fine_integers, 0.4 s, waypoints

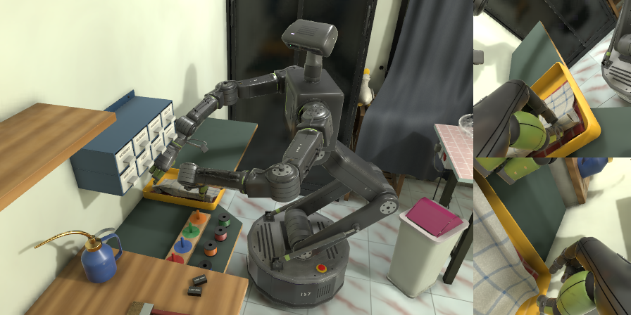R 612 193 791, 47 -12 -88, 29 96 2, 21, tips 15 22 124, 15 72 125, 6 44 74, -10 40 66, -22 39 59. L 441 268 765, 9 -17 -98, 30 94 -14, 0, tips 15 -38 125, 16 -53 126, 6 -45 63, -10 -43 56, -22 -42 51. Base. Camera 352 1298 1574, -3 -85 -53, -100 3 0
61195,19280,79078,4005,26083,-719,2068,1524,2200,12443,1497,7183,12534,630,4353,7387,-950,4045,6607,-2153,3908,5913,44092,26801,76481,4479,29863,-2354,0,1469,-3828,12527,1646,-5251,12586,617,-4473,6297,-974,-4272,5565,-2205,-4196,5082,0,0,0

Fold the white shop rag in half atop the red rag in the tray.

62219,19451,76263,3823,26405,-1518,2046,1513,2213,12442,1456,7201,12545,623,4377,7328,-951,4048,6622,-2125,3938,5870,44098,26826,76462,4478,29863,-2358,13,1665,-5713,11866,1915,-3613,11923,618,-4481,6297,-984,-4252,5566,-2150,-4125,5108,-3,-5,-1
